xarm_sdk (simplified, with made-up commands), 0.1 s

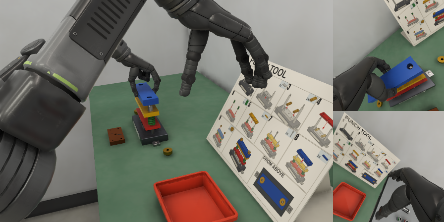R 615 -248 327, 0 0 -100, 100 0 0, 96, tips 15 -12 123, 21 106 124, 4 106 125, -13 107 122, -28 104 102. L 583 270 148, -1 -1 -100, -100 0 1, 43, tips 15 -17 125, 24 -75 125, 6 -76 126, -10 -43 56, -22 -42 51. Base. Camera 420 -660 483, 22 89 -40, 96 -27 -7
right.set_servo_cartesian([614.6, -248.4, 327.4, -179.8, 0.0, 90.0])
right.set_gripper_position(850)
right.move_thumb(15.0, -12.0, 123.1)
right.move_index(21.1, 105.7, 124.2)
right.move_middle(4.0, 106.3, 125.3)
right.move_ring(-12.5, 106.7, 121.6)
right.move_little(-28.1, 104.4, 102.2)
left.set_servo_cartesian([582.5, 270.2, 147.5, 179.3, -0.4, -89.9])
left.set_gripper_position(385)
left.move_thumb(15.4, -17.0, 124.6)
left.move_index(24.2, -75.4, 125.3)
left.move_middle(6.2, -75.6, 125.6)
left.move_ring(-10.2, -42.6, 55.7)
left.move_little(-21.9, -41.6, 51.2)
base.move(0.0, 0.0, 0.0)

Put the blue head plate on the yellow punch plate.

right.set_servo_cartesian([614.1, -248.4, 327.6, -179.8, 0.0, 90.0])
left.set_servo_cartesian([582.4, 270.3, 138.1, 179.4, -0.4, -89.9])
left.set_gripper_position(251)
left.move_thumb(19.9, -59.1, 109.5)
left.move_index(21.8, -52.9, 119.5)
left.move_middle(5.3, -53.7, 117.6)
left.move_ring(-10.6, -42.1, 56.0)
left.move_little(-21.5, -41.6, 51.2)
base.move(0.0, 0.1, 0.0)
